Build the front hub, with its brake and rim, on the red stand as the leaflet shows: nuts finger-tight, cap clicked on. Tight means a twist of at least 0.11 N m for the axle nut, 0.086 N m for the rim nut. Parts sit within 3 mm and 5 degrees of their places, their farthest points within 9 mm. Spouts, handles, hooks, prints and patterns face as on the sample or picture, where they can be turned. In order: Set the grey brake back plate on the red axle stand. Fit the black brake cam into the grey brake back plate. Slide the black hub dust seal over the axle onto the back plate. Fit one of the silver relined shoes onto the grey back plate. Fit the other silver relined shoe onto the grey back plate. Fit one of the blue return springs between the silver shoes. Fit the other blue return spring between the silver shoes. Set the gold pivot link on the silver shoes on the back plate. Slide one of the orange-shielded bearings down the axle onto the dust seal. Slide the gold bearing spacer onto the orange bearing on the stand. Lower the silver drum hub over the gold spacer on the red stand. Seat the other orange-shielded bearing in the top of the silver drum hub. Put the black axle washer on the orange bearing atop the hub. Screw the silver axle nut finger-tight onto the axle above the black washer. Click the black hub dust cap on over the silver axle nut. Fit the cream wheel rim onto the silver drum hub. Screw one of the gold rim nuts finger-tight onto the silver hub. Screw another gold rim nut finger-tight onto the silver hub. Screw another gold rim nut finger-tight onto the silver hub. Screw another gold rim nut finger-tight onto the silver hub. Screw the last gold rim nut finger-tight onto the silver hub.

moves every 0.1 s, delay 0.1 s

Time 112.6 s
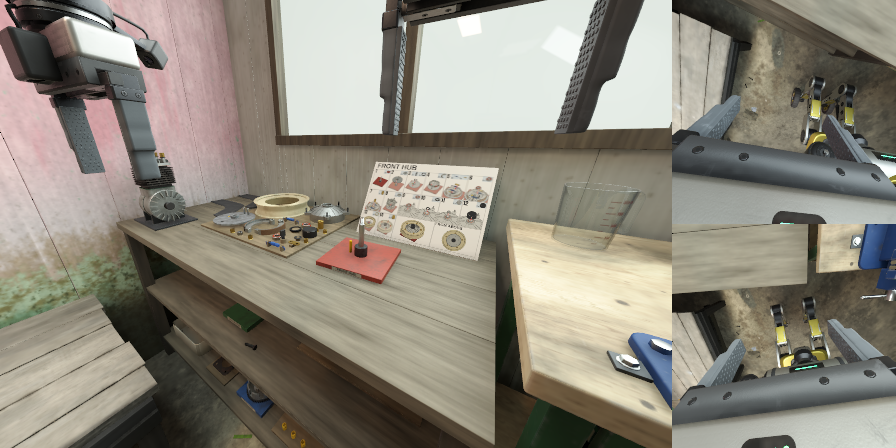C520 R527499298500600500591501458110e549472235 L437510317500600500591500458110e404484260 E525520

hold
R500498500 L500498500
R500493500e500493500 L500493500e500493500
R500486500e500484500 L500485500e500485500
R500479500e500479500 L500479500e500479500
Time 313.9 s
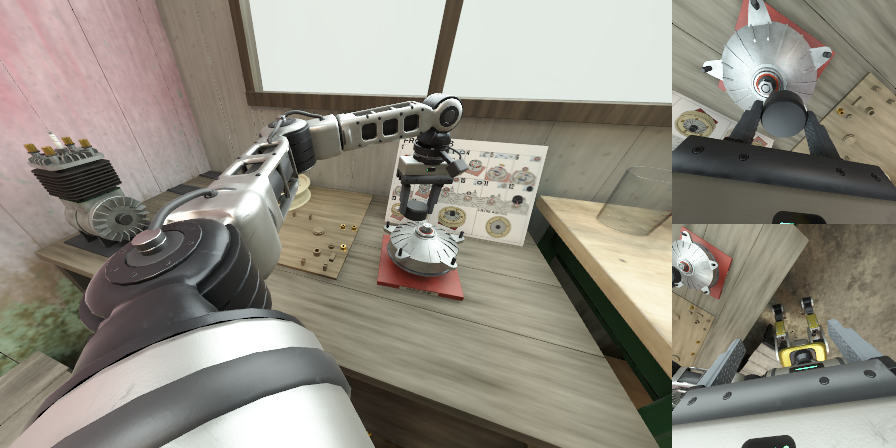C535 R562494271500600500551500414110e545467207 L549573367499600501400499497055e482529351 E560535

L510508495
L503504498
hold
L500500500
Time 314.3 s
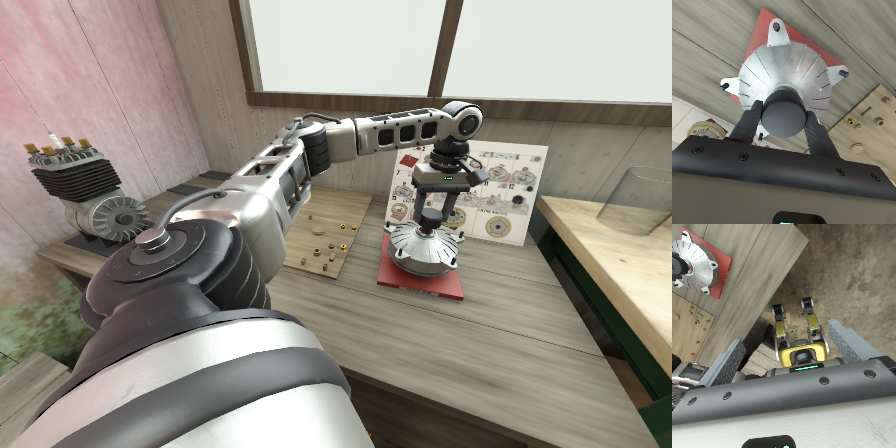C535 R562494271500600500551500414110e545467207 L557576363499600501400499496055e487530351 E560535

hold
hold
L499501501
L498503501
L498507500
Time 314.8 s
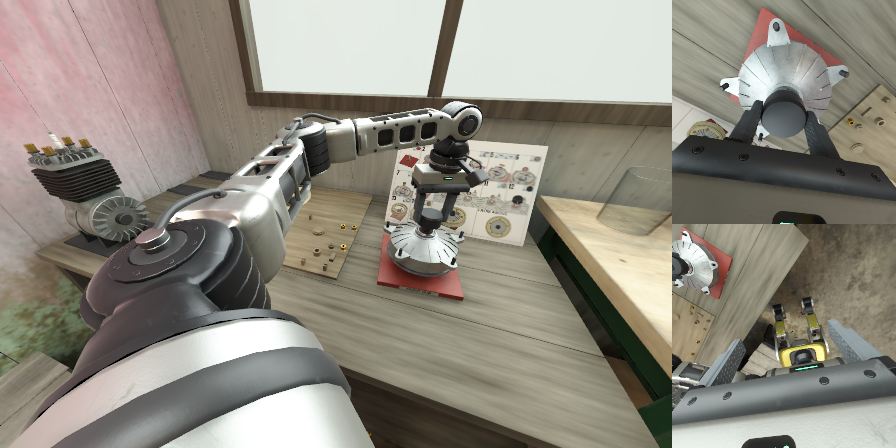C535 R562494271500600501551501414110e545467207 L557576363499600501400499496055e487530351 E560535

L499510500
L500512500
L500512500
L500513500
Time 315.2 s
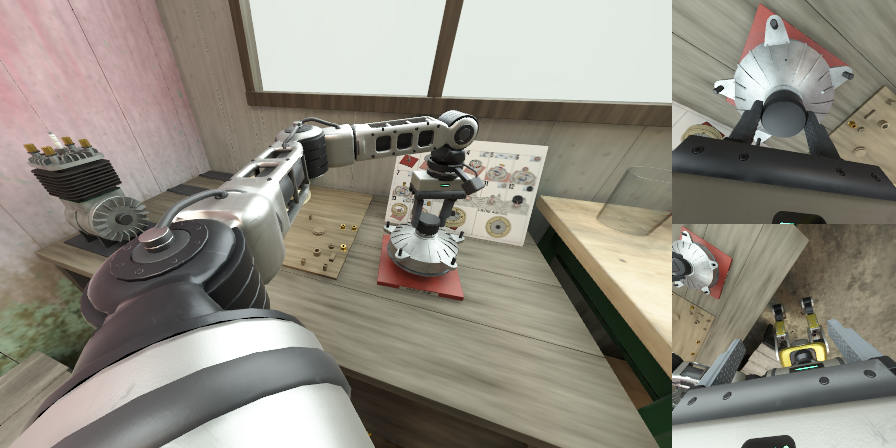C535 R562494271500600501551501414110e545467207 L557580363499600501400499497055e486532351 E560535

L500513500
L500513500
L500515500499500500500
hold
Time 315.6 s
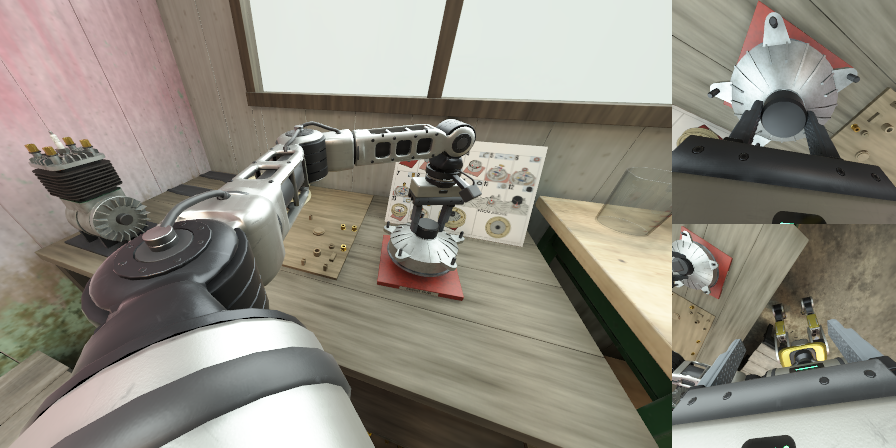C535 R562494271500600501551501414110e545467207 L557583364500600501400500497055e487533351 E560535

hold
L500507500
L500500500
L500499500e500497500
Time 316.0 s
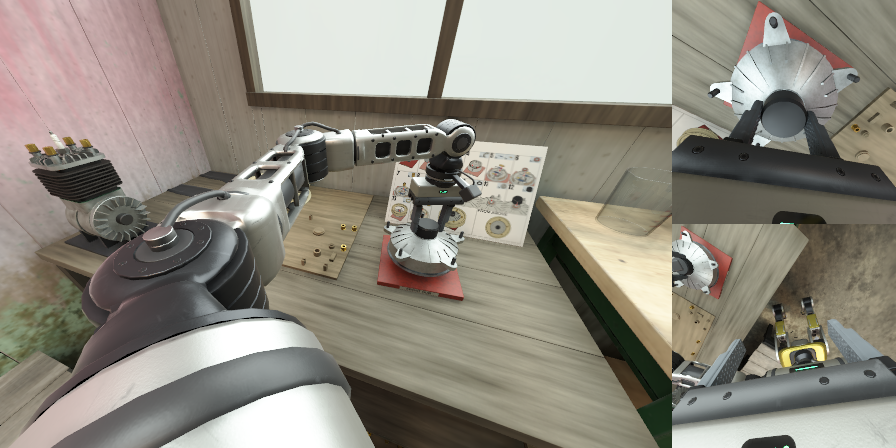C535 R562494271500600501551501414110e545466207 L557583363500600500400500497055e487533351 E560534

L500498500e500496500
Le500498500
hold
hold
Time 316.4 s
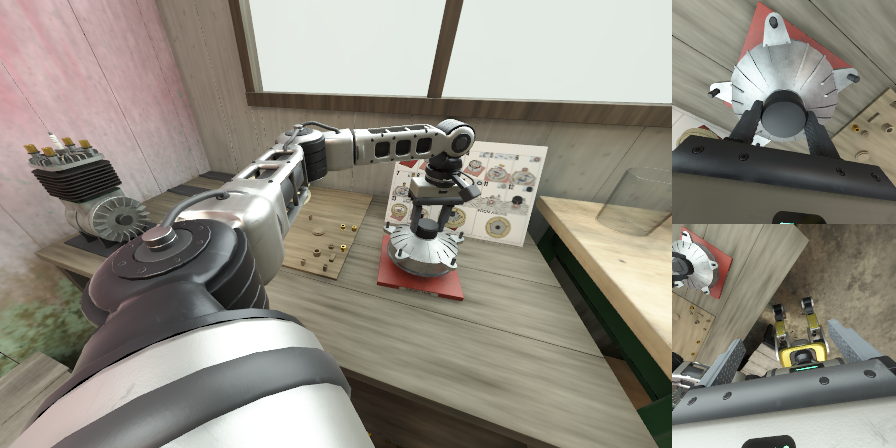C535 R562494271500600501551501414110e545466207 L557583363500600500400500497055e486533351 E560535

L500498500500500500510
hold
hold
hold
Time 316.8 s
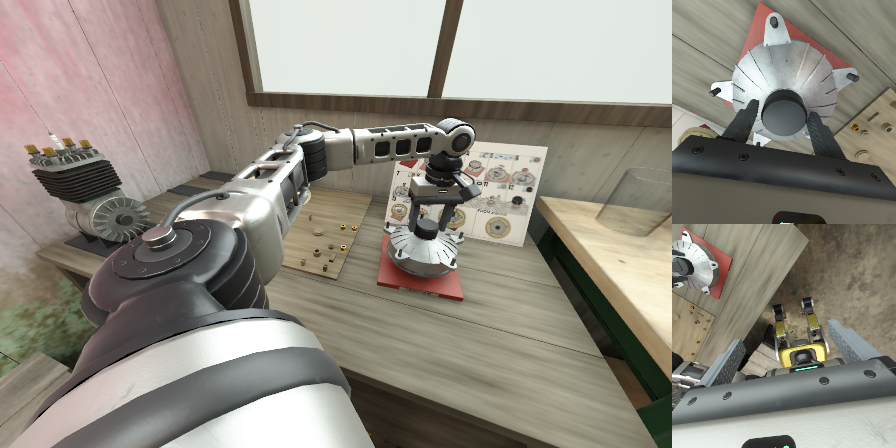C535 R562494271500600501551501414110e545466207 L557583363500600500400500496065e486533351 E560535

L500499500
L500489500
L499478500
L494474504501500500500
L486478509502499500500
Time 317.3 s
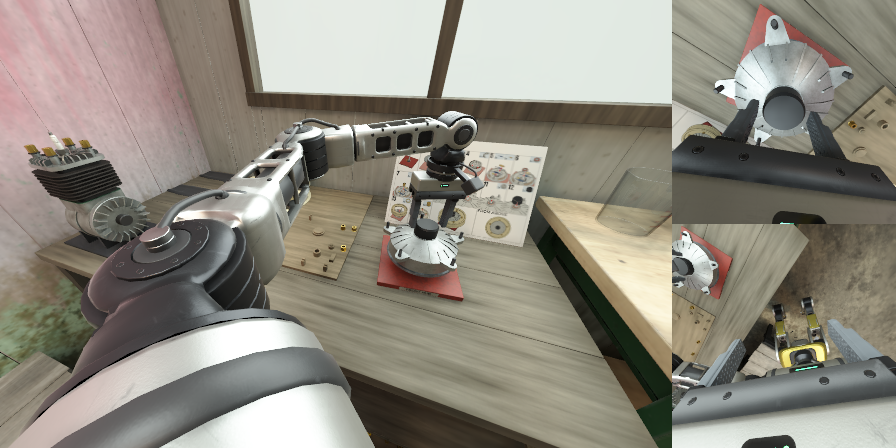C535 R562494271500600501551501414110e545466207 L557578363500600500400500497065e486531351 E560535

L473485518505498500500
L461491525507498501500
L454495529507498501500
L454498530507498501460
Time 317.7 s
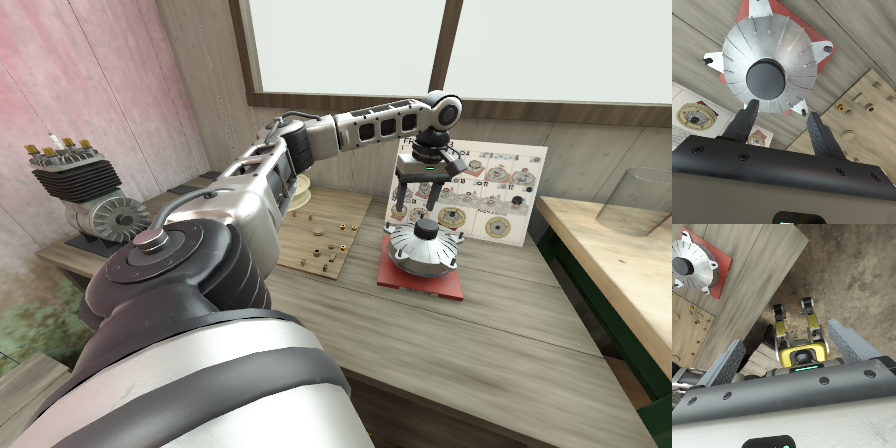C535 R562494271500600501551501414110e545466207 L546571370499600507400500494065e477530352 E560535

L454500530508498501460
L454502529508498501460
L454504529507498501475
L454505530507497501500
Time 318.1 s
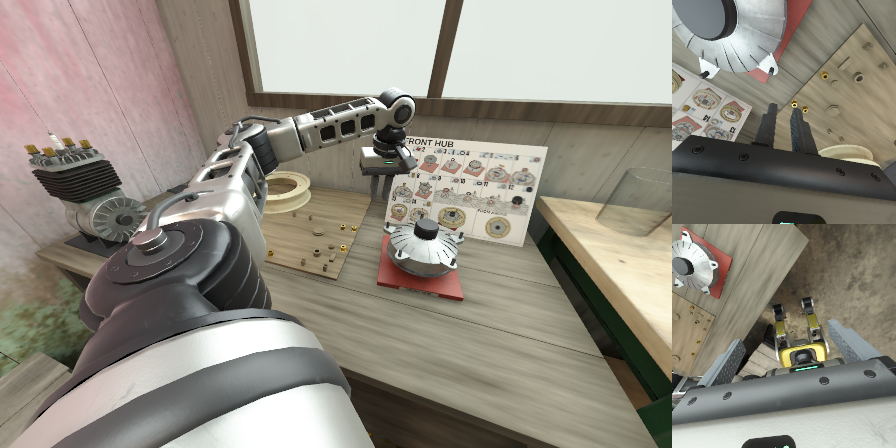C535 R562494271500600501551501414110e545466207 L527571383498598518400500491010e461532350 E560535

L455505530508497501500
L455506529508498501500
L454507529508498501500
L454507529508498501500
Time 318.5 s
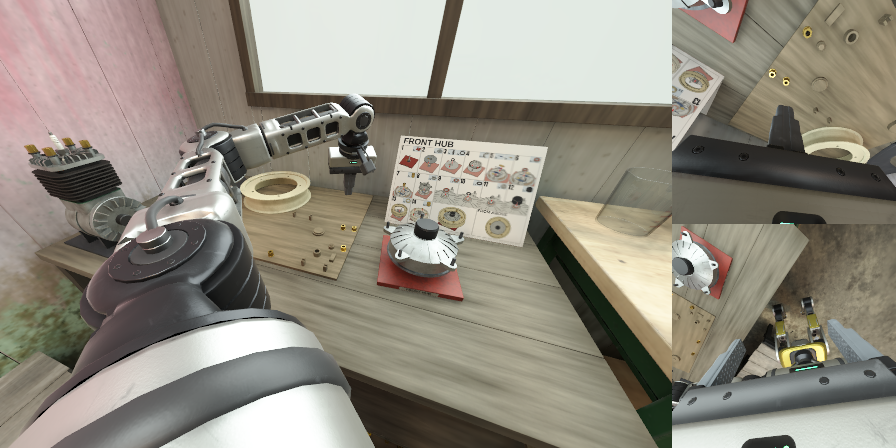C535 R562494271500600501551501414110e545466207 L507573395496596528401500488000e447534346 E560535

L454507529508498501500e476506488
L455508529507498501500e479507488
Re500503502 L455509529507497502500e481506488
L455509529508497502500e483503488
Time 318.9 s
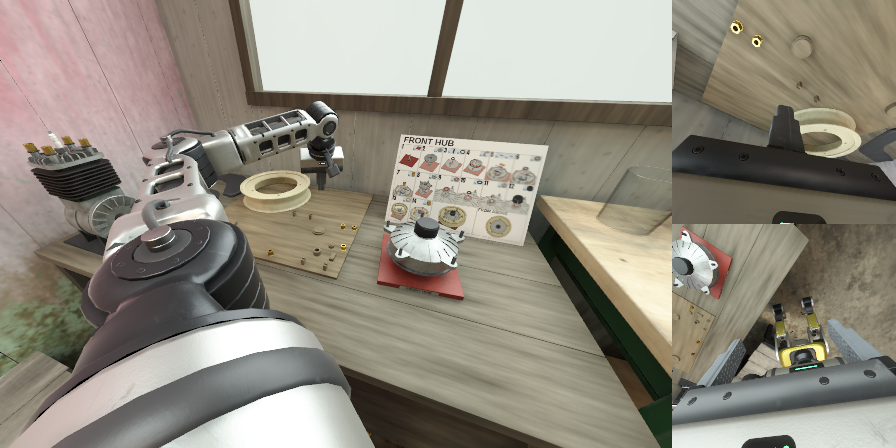C535 R562493271500600501551501414110e545467207 L488575408494592538401500485000e436535341 E560535

L455510528508498501500e484502488
L455511528507498501500e488503489
L455511528507498502500e490503491
L455511528508498502500e492503493
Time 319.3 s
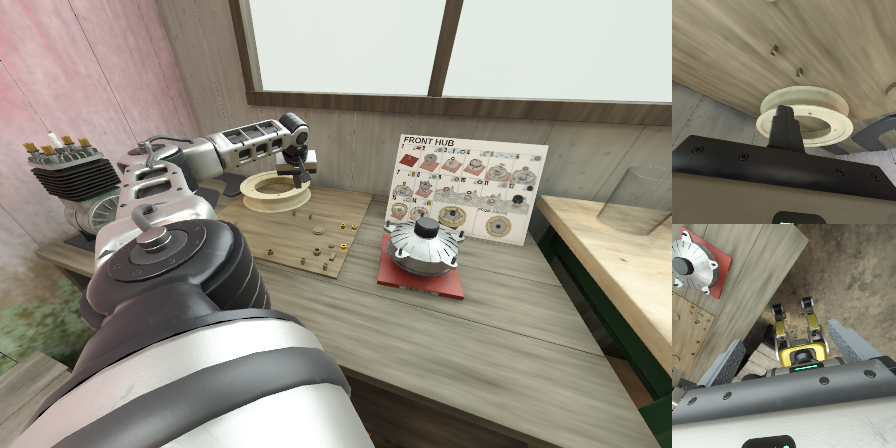C535 R562494271500600501551501414110e545467207 L468580420491587548402500481000e430536336 E560535

L455512528508498502500
L456513527507498501500
L459514526507498501500
L462513524507498502500
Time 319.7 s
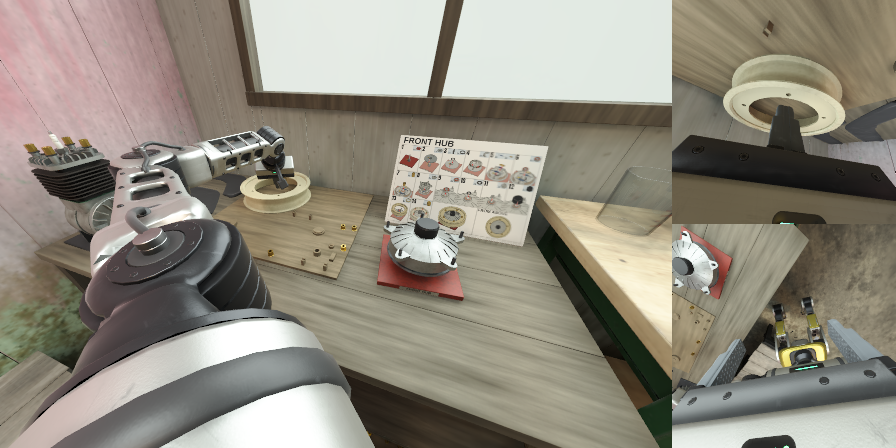C535 R562494271500600501551501414110e545466207 L449586432487582556402499478000e428537335 E560535

L471510519505498501500
L480507513503499501500
L490503507
L497501502501500500500
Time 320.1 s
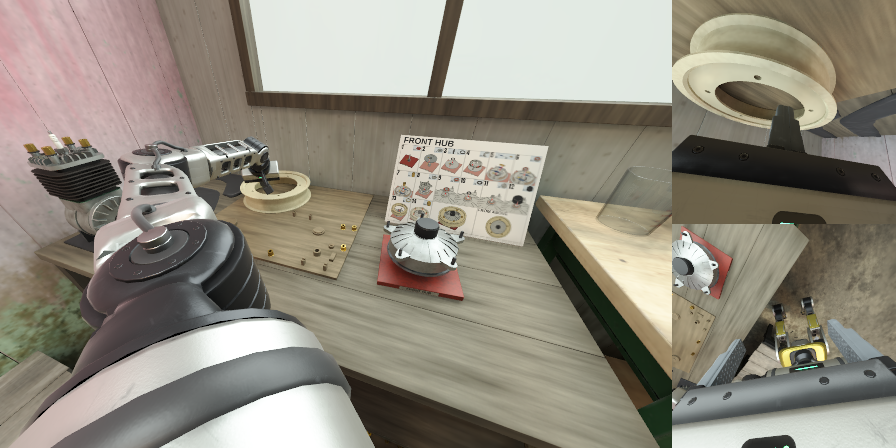C535 R562494271500600501551501414110e545467207 L436590440484577562403499476000e430537336 E560535

L501500500
hold
hold
hold
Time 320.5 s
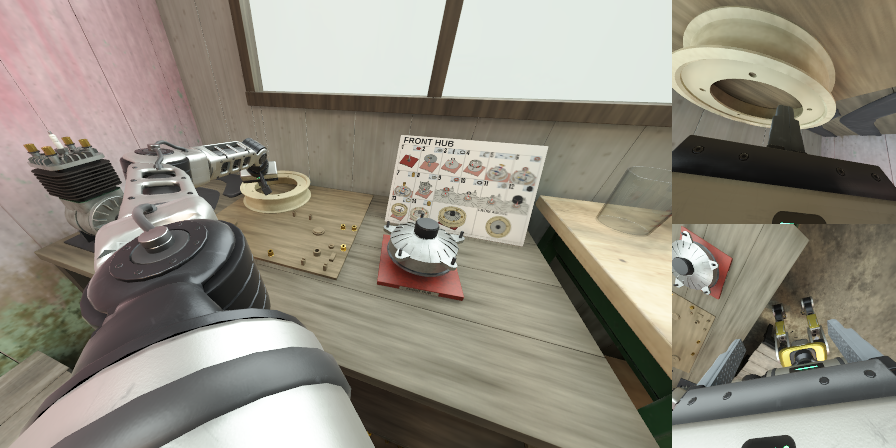C535 R562494271500600501551501414110e545467207 L435590441484576562403500476000e430537336 E560535

L499508506
L498516511
L497519514
L497517513
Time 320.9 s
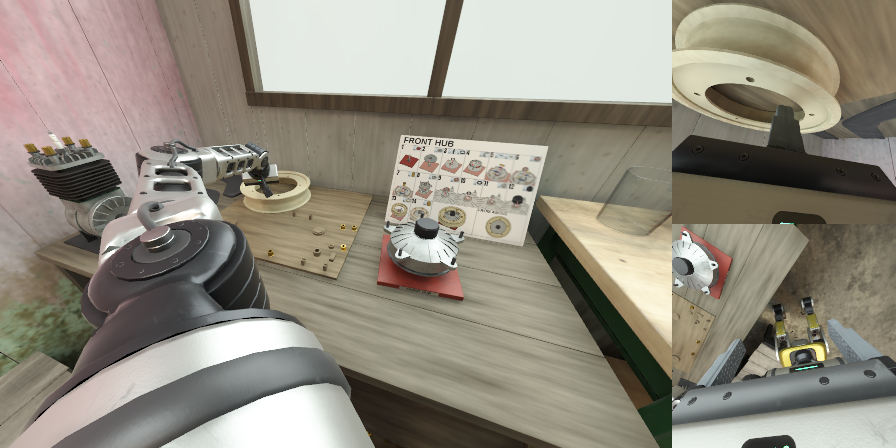C535 R562494271500600501551501414110e545467207 L434595444484577562403500476000e433537339 E560535

L497514511
L497512509
L496508502
L496503495
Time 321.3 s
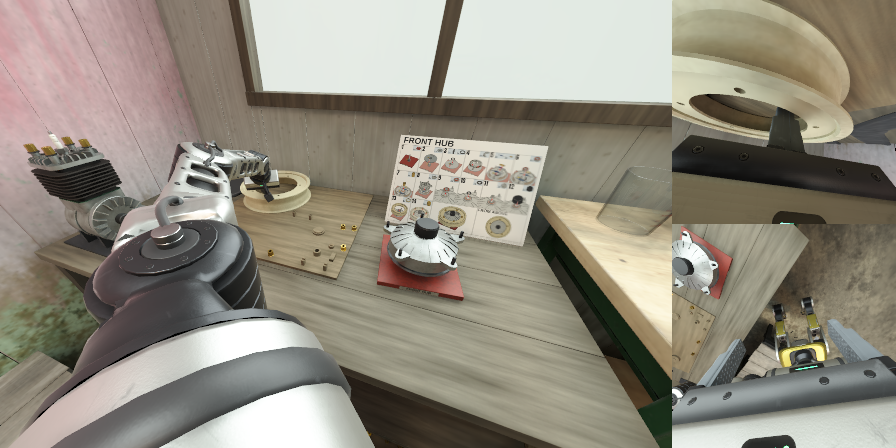C535 R562494271500600501551501414110e545467207 L433600448484576563403500476000e442538344 E560535

L495500490
L493499487
L492500486
L493500486
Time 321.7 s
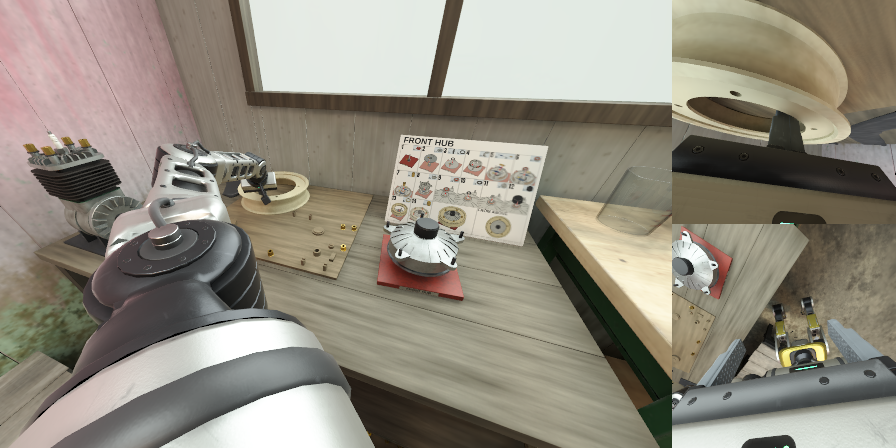C535 R562494271500600500551501414110e545467207 L431601444484576563403500476000e437537341 E560535

L493500485
L493500486
L493500486
L494500487
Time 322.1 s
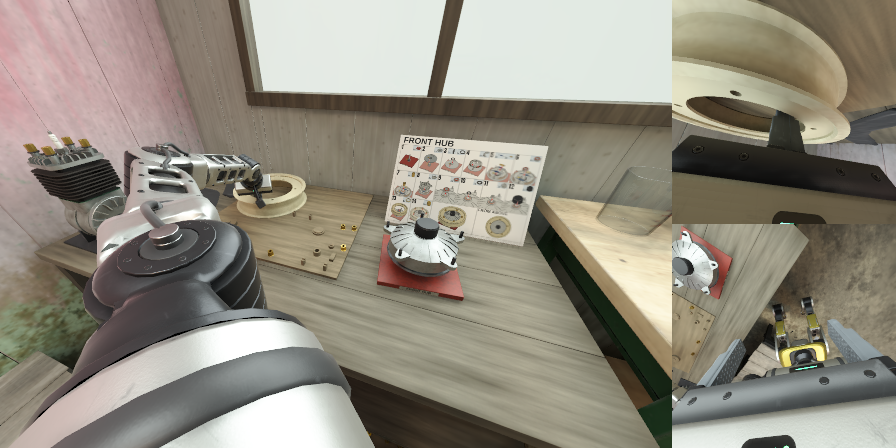C535 R562494271500600500551501414110e545467207 L429601439484576563403500476000e430537336 E560535

L496500491
L499498496
L502492497
L504484494
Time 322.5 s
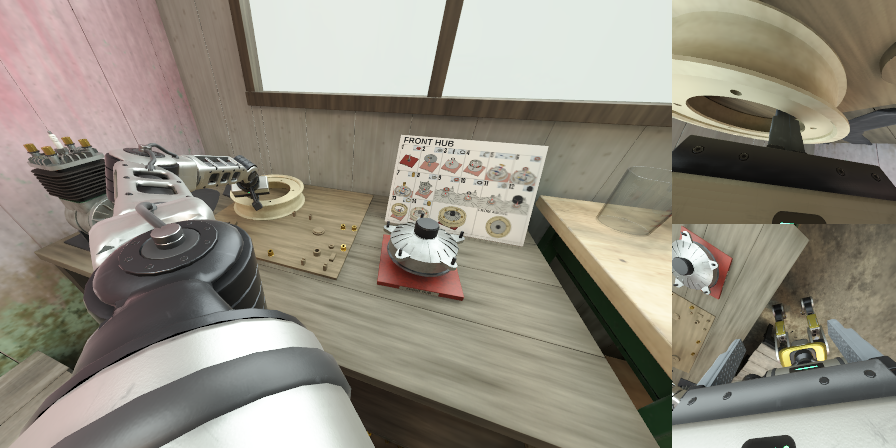C535 R562494271500600500551500414110e545467207 L427600435484576562403499476000e426536333 E560535

L505478490499498498500
L504478488499495496500
L502485489498491494500
L501494491496487491500
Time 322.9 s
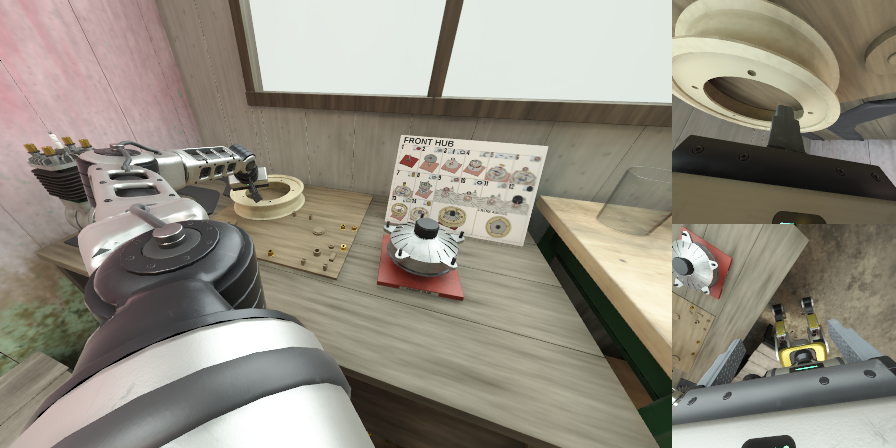C535 R562494271500600500551501414110e545467207 L429592431484578561404503471000e422535329 E560535

L501499494496486489500e503504501
L501500495496485489540e503505503
L500500494496485490540
L501501494496485490540
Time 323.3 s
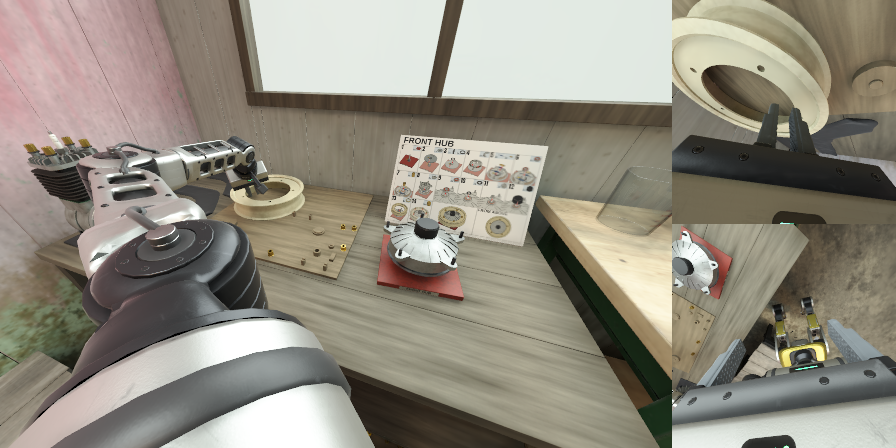C535 R562494271500600501551501414110e545466207 L429591428484584552414514451031e422536329 E560535

L501501495496485490519
L501500495496485489500
L501500495496485489500
L501500494496485490500
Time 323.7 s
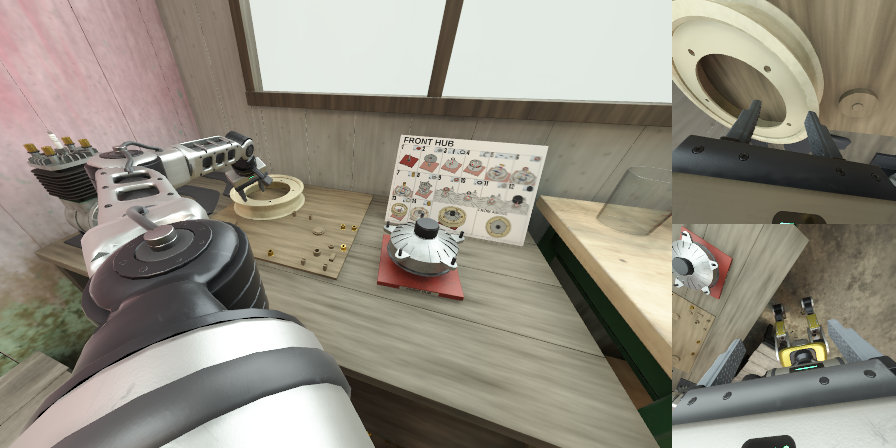C535 R562494271500600501551501414110e545467207 L429591426487589544430523432059e423536331 E560535

L501500494496485490500
L501500495496485489500
L501500495496485489500
L502500495496486490500
